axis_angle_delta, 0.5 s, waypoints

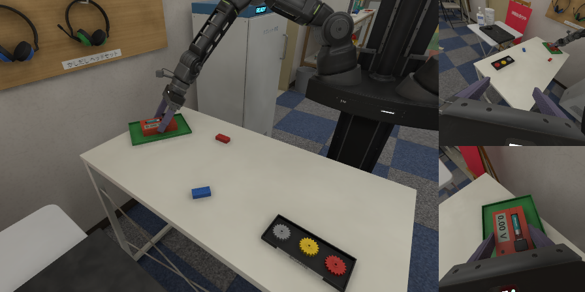R 563 -633 746, 49 -29 -82, -51 -86 0, 80. L 458 249 980, 46 -63 -62, -81 -59 0, 110. Camera 1059 37 1204, -65 -49 -58, -60 80 -1

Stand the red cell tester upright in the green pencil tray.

right position: 0.0 0.0 -0.1; rotation: 0.44 0.70 0.57 0.2; gripper: 9.4
left position: 0.0 0.0 0.0; rotation: -0.87 -0.49 -0.04 0.1
